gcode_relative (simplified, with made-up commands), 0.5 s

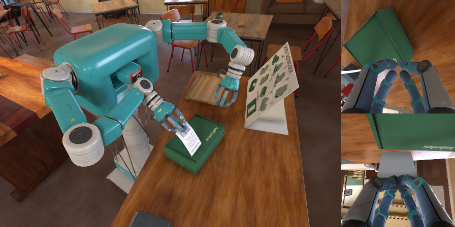R 460 -80 177, 80 6 -60, 37 74 57, 0, tips 0 -7 123, 7 0 123, 0 6 125, -6 0 124. L 510 153 160, -10 -44 -90, -25 88 -40, 13, tips 0 13 123, 13 0 123, 0 -13 123, -13 0 123. Base. Camera 768 -484 719, -49 56 -67, 79 60 -8

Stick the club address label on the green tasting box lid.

T1 G91 G1 X-5.1 Y67.2 Z-4.8 A0.9 B-2.4 C-2.5 S0.0
T1 M100 (thumb) 0.0 -1.5 1.3
T1 M100 (index) -1.1 0.0 -1.1
T2 G91 G1 X8.3 Y-51.6 Z-16.8 A-7.9 B2.9 C-8.7 S12.5
